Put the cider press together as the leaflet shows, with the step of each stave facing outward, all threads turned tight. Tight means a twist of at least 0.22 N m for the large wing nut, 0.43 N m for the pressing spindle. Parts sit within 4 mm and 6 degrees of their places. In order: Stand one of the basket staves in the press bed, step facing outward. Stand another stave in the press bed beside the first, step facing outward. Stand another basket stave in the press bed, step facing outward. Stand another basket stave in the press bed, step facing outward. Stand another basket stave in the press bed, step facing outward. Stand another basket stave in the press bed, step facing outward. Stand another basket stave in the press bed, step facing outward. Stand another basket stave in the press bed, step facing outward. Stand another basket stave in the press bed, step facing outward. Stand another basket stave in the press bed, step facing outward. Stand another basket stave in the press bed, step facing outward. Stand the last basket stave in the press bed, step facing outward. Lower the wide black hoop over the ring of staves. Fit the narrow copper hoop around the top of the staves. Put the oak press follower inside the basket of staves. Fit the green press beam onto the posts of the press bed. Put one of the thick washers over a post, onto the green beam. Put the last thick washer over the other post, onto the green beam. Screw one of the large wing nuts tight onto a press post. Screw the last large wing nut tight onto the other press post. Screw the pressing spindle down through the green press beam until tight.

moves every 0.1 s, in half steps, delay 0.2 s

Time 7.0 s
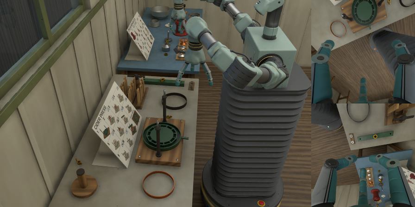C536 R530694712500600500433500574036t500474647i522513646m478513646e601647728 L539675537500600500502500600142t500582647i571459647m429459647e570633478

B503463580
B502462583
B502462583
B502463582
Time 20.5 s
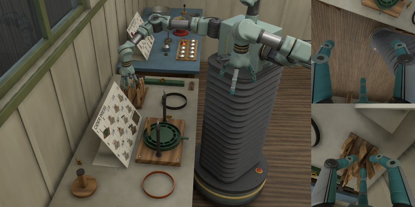C536 R451758652500600500402500518035t500474646i522513646m478513646e499674700 L582676528500600500439500579142t500582647i571459647m429459647e646633503

R503512500t500504500i497498500m503498500
R503526500m504498500
R504538498t500504500i496498500m504498500
R504536498t500504500i496498500m504498500
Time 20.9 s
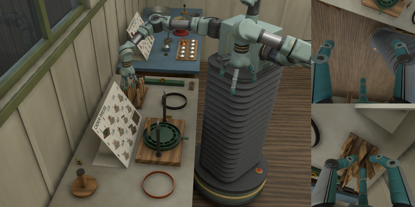C536 R451759652500600500402500518032t500476646i521512646m479512647e499674700 L583675528500600500439500579142t500582647i571459647m429459647e646633503

R504524498t500504500i496498500m504498500
R503510500t500504500i496498500m504498500
Rt500504500i496498500m504498500
Rt500504500i496498500m504497500
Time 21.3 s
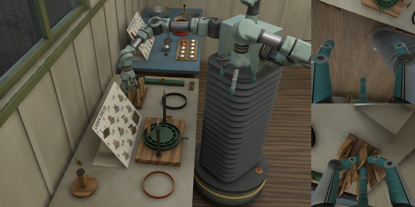C536 R452765652500600500402500518022t500481646i517510646m484509647e498678698 L582676528500600500439500579142t500582647i571459647m429459647e646633503

Rt500504500i496498500m504497500
Rt500504500i496498500m504497500
Rt500499500i496497500m503499500
Rt500499500i496497500m500500499
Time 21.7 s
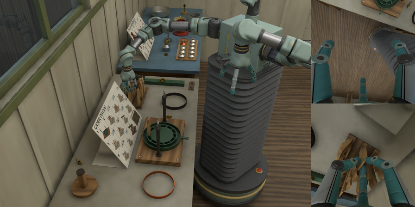C536 R452766652500600500402500518013t500486647i512508647m488507647e498678698 L583675528500600500439500579142t500582647i571459647m429459647e646633503

Ri495497500
Ri495497500
Rt500510495i490493493m512493494
Rt500519489i480487483m523487485
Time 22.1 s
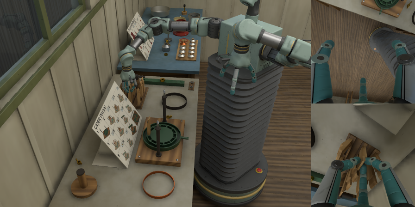C536 R452766652500600500402500518010t500484647i508506647m489507646e498678698 L583675528500600500439500579142t500582647i571459647m429459647e646633503

Rt500526484i474483475m528483477
R503490500i476483477
R503462500t500524486i475484477
R502428501t500523486
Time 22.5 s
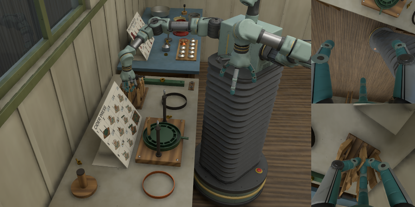C536 R452766652500600500402500518002t500487645i505504645m494505644e498678698 L583675528500600500439500579142t500582647i571459647m429459647e646633503

R503394502
R504374501
R504364501
R504364498
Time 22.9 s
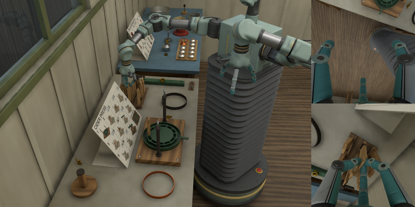C536 R452753652500600499402500518002t500487645i505505645m495505644e499673700 L582675528500600500439500579142t500582647i571459647m429459647e646633503

R505366489
R510370475503498500500
R522384447503492500500
R531404421500486500500
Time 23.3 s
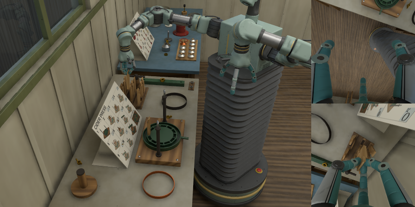C536 R452730651500600499402500518002t500487645i505505645m495505644e501663703 L583675528500600500439500579142t500582647i571459647m429459647e646633503

R540428398500482500500
R543446386500480500500
R546464379500478500500
R546478376500478500500
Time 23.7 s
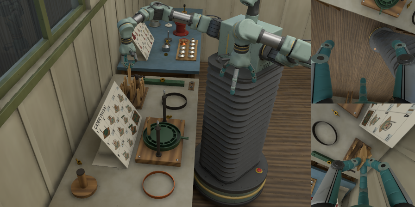C536 R457714638500600500400500509002t500487645i505505645m495505644e500654696 L583675528500600500439500579142t500582647i571459647m429459647e646633503

R546492376500480500500
R546498376500480500500
R548506377500480500500
R548508377500480500500
